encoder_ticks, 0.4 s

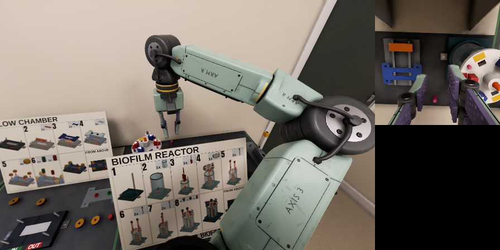R joints 57 118 -63 109 -54 103 -129, 602 56 257, 0 1 -100, -22 98 1, 26. Torso joints 599. Base. Camera 243 -1 543, 80 0 -60, 0 -100 0
2693,3389,1334,3290,1437,3219,583,26,599,0,0,2048

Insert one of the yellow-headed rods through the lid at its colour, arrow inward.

2812,3375,1308,3269,1407,3220,836,26,598,0,0,2048
